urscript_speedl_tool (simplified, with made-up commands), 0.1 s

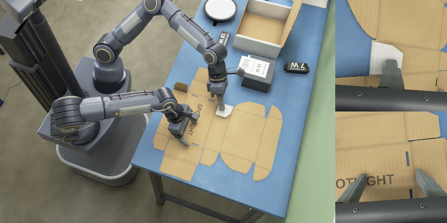R 53 1179 506, 40 90 -15, -36 0 -93, 90. L 182 1173 612, 16 82 -56, -29 -50 -82, 0. Base. Camera 1197, -3 89 45, 100 3 0

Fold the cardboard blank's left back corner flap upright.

right: speedl(in_tool([0.000, 0.000, 0.000, 0.00, 0.00, 0.00]), a=5)
right: rq_move(46)
left: speedl(in_tool([0.000, 0.000, 0.000, 0.00, 0.00, 0.00]), a=5)
left: rq_move(255)
set_base([0.000, 0.000, 0.00])
